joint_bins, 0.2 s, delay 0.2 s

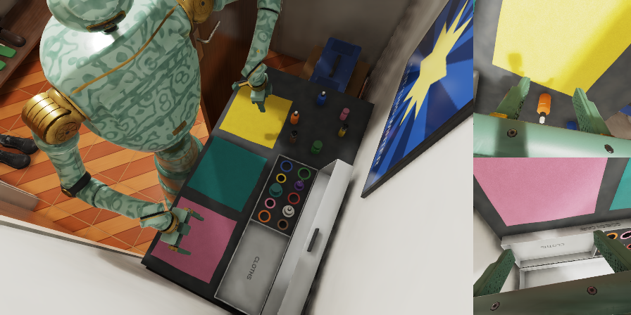R joints -7 21 -13 115 46 -88 24, 379 -218 162, 44 18 -88, -38 92 0, 110. L joints 24 75 -82 126 43 -71 123, 217 349 131, 17 10 -98, -51 86 -1, 60. Torso joints 574. Base. Camera 635 -207 1299, -27 24 -93, 75 66 -5

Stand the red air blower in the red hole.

128 128 128 128 128 128 128 255 113 147 122 127 103 153 145 139 128 128 128 128
